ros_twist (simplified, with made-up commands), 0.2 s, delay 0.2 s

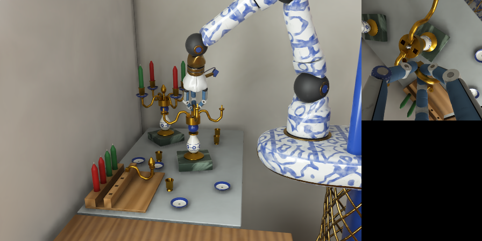R 465 -3 1065, 11 -36 -93, -26 89 -38, 4, tips 0 -17 146, 5 3 145, -6 4 147. Base. Camera 258 1178 1395, 21 -93 -30, -98 -21 -3

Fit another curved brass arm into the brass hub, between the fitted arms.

twist: {linear: {x: 0.008, y: -0.060, z: -0.031}, angular: {x: -0.05, y: 0.01, z: -0.18}}
gripper: {position: 0.000}
thumb: {thumb_x: 0.000, thumb_y: 0.000, thumb_z: 0.000}
index: {index_x: 0.000, index_y: 0.000, index_z: 0.000}
middle: {middle_x: 0.000, middle_y: 0.000, middle_z: 0.000}
cmd_vel: {linear: {x: 0.000, y: 0.000}, angular: {z: 0.00}}
